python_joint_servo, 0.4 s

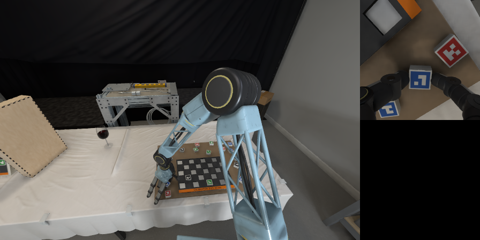R joints -15 35 29 125 -35 28 -77, 462 329 777, 0 0 -100, -85 53 0, 30, tips 0 -28 176, 30 123 158, 0 26 178, -30 123 158. Torso joints 415. Base. Head 5 35. Camera 28 210 1583, 81 6 -58, 8 -100 0
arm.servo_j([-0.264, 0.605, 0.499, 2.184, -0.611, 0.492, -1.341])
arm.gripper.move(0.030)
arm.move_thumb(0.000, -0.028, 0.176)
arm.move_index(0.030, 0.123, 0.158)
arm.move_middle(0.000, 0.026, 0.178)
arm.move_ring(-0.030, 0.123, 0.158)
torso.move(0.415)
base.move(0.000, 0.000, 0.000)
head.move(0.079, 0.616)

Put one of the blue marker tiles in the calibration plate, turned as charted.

arm.servo_j([-0.235, 0.573, 0.530, 2.183, -0.574, 0.526, -1.355])
arm.gripper.move(0.013)
arm.move_thumb(0.000, -0.012, 0.170)
arm.move_index(0.030, 0.110, 0.168)
arm.move_middle(0.000, -0.001, 0.167)
arm.move_ring(-0.030, 0.111, 0.168)
